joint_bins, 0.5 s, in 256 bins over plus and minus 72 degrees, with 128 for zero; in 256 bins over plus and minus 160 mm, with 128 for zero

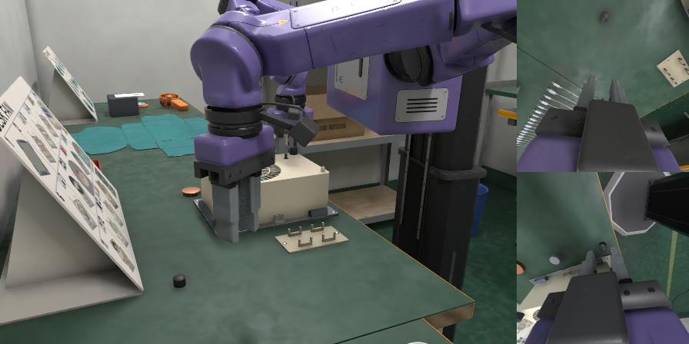R joints 112 13 68 128 76 75 -4, 269 11 853, 0 0 -100, -100 -4 0, 30. L joints 164 71 7 104 -47 -92 -4, 446 455 918, 0 0 -100, -73 -68 0, 29. Torso joints 694. Base. Camera 508 963 1163, -16 -93 -32, -98 17 -1

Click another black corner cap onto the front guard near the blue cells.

122 123 121 126 119 122 135 80 128 128 128 128 128 128 128 80 128 128 128 128
